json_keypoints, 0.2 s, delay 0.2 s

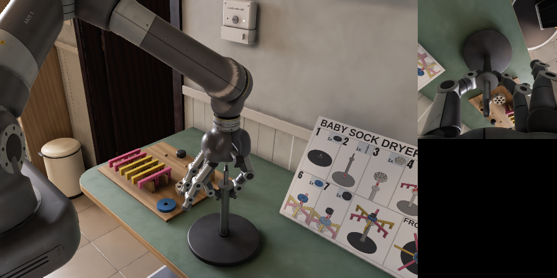R 519 -69 994, 0 -1 -100, -82 57 -1, 14, tips 0 -21 175, 30 98 175, 0 17 177, -30 95 177. Base. Camera -2 -524 1497, 63 62 -46, 70 -71 1
{"arm": {"points": [519.3, -67.4, 1113.7, 533.6, -78.2, 993.8, 505.3, -58.8, 993.6], "thumb": [0.0, -20.6, 175.4], "index": [30.3, 98.2, 175.3], "middle": [0.0, 17.1, 177.3], "ring": [-30.3, 94.6, 176.7]}, "base": [0.0, 0.0, 0.000]}

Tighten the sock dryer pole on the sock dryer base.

{"arm": {"points": [516.7, -68.8, 1114.6, 532.8, -80.9, 994.7, 500.9, -58.7, 994.5], "thumb": [0.0, -23.9, 175.7], "index": [30.3, 98.5, 175.5], "middle": [0.0, 20.0, 177.5], "ring": [-30.3, 94.5, 176.7]}, "base": [0.1, 0.0, 0.000]}
